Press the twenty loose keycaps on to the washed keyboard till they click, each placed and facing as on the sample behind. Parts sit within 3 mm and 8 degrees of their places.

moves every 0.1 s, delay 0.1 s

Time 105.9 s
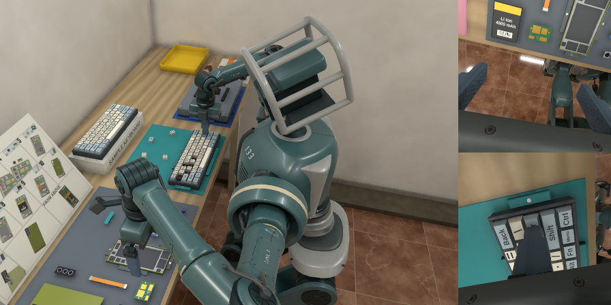C539 R485716539499600500597501478000e549656579 L463676375500600499522501598110e511635320

R500512500
hold
hold
R500503500
R499496500500501499524
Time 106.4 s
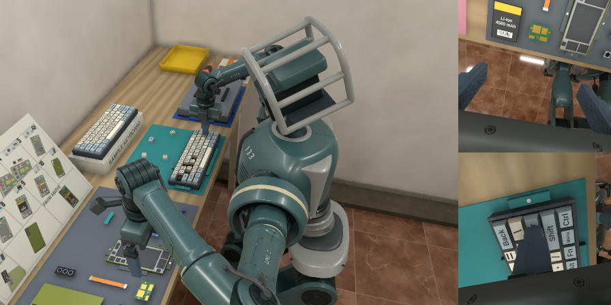C539 R485716539499600500597501478000e548657579 L463676375500600499522501598110e511636320

R496492501500503500500
R491491502500506501500
R478495505500513500500
R464498508500520500500e472486494
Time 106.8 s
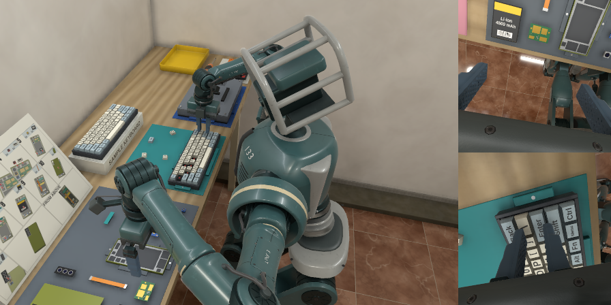C539 R481713540499600500595501468024e545655579 L463676376500600499522501598110e511636320

R454500510500526500500e465484491
R450501511500529500500e462484488
R452506511500528500500
R457510509500525501500
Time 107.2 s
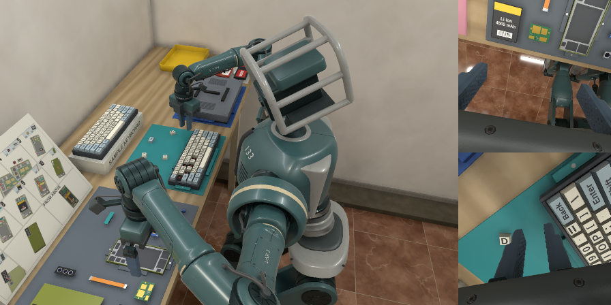C539 R461714545500600500575500434024e529649575 L463676376500600499522501598110e511636320

R471512506500517501500
R484511504500509501500
R494507502
R499503501501501500500
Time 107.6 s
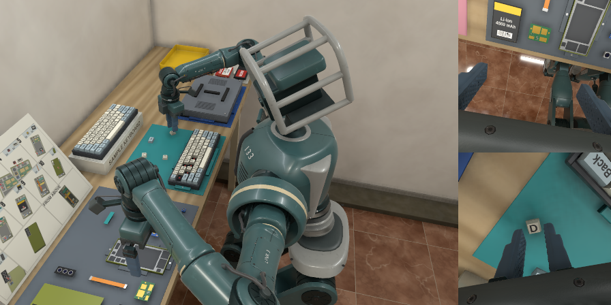C539 R453718547499600500563500423024e523649573 L463676376500600499522501598110e511636320

hold
R500500500500500500500
R500501500
R500508500
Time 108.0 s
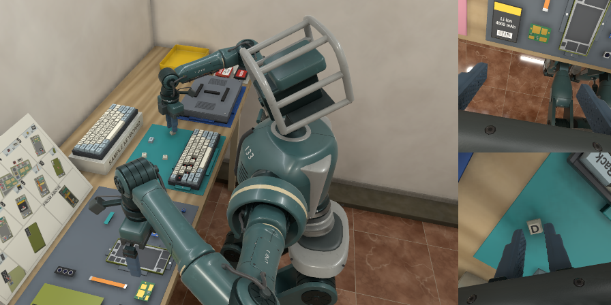C539 R453718547500600500563500422024e522649572 L463676376500600499522501598110e511636320

R500515500
R500514500
R500509500
hold
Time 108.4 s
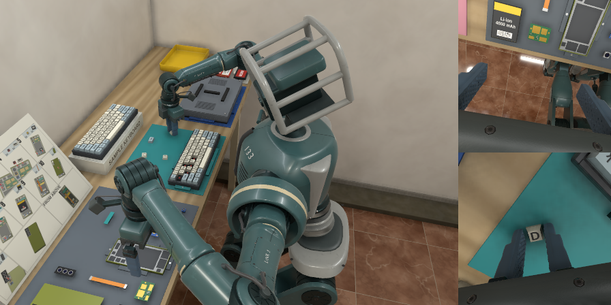C539 R453723547500600500563500422024e522651572 L463676376500600499522501598110e511636320

R500502500500500500491
hold
hold
hold
